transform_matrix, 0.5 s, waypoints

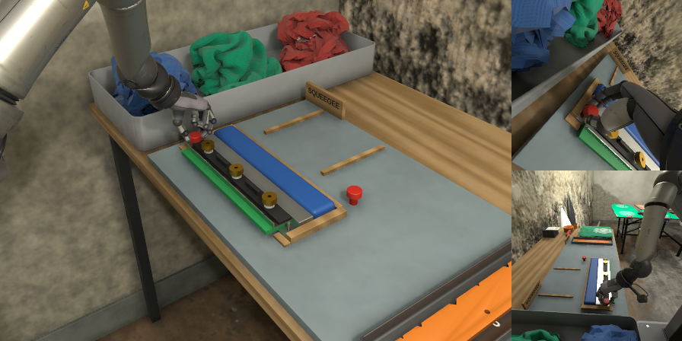R 472 74 52, 3 0 -100, 100 -1 3, 16, tips 11 24 104, 20 52 104, 3 54 103, -8 36 47. Base. Camera 85 -756 582, 44 69 -57, 83 -55 -3
matrix: 0.012 1.000 0.026 0.472 1.000 -0.012 0.004 0.074 0.005 0.026 -1.000 0.052; gripper: 0.016; thumb: 0.011 0.024 0.104; index: 0.020 0.052 0.104; middle: 0.003 0.054 0.103; ring: -0.008 0.036 0.047
base: 0.000 0.000 0.000

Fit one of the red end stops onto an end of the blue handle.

matrix: 0.014 0.999 0.032 0.472 1.000 -0.014 0.006 0.074 0.007 0.032 -0.999 0.057; gripper: 0.002; thumb: 0.019 0.069 0.075; index: 0.016 0.029 0.094; middle: 0.004 0.032 0.091
